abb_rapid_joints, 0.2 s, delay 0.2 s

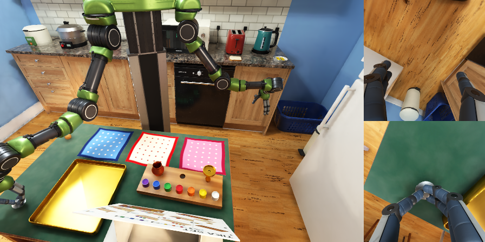R joints 40 39 63 -24 -70 -141, 562 -680 843, 0 0 -100, -22 98 0, 1, tips 0 -10 145, 12 6 146, -12 10 147. L joints 65 32 64 -38 -110 -74, 253 739 773, 0 0 -100, -100 0 0, 126, tips 0 75 145, 12 -74 147, -12 -74 147. Torso joints 561. Base. Camera 1105 -160 1534, -74 25 -63, 32 95 0
T_ROB_R: MoveAbsJ [40.1,38.6,63.3,-24.5,-69.9,-140.8], vmax, fine, tool0;
T_ROB_R: g_MoveTo 0.8;
T_ROB_R: Set_thumb [0.0,-9.8,145.1];
T_ROB_R: Set_index [11.5,5.8,146.1];
T_ROB_R: Set_middle [-11.5,10.2,147.2];
T_ROB_L: MoveAbsJ [65.0,31.5,63.7,-38.2,-109.9,-73.7], vmax, fine, tool0;
T_ROB_L: g_MoveTo 126.1;
T_ROB_L: Set_thumb [0.0,75.2,145.4];
T_ROB_L: Set_index [11.5,-74.1,146.5];
T_ROB_L: Set_middle [-11.5,-74.1,146.5];
Set_torso [561.5];
Set_base [0.0,0.0,0.0];

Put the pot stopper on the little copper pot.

T_ROB_R: MoveAbsJ [40.0,38.6,64.5,-24.3,-71.1,-141.3], vmax, fine, tool0;
T_ROB_R: g_MoveTo 0.0;
T_ROB_R: Set_thumb [0.0,-2.2,142.0];
T_ROB_R: Set_index [11.5,2.0,144.8];
T_ROB_R: Set_middle [-11.5,2.2,144.2];
Set_base [-0.1,-0.1,0.0];
